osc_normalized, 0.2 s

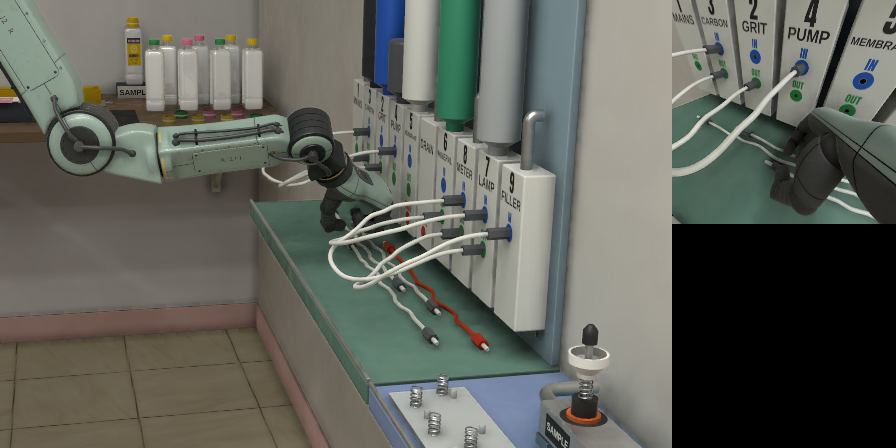R 709 31 33, -5 47 -88, 100 9 0, 8, tips 22 37 129, 24 76 130, 8 52 89, -13 48 79. Camera 163 -1747 552, 27 93 -26, 96 -28 2

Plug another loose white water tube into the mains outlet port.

[-0.003, 0.001, -0.087, 0.019, -0.005, 0.001, 0.86, 0.000, 0.000, 0.000, 0.000, 0.000, 0.000, 0.000, 0.000, 0.000, 0.000, 0.000, 0.000]
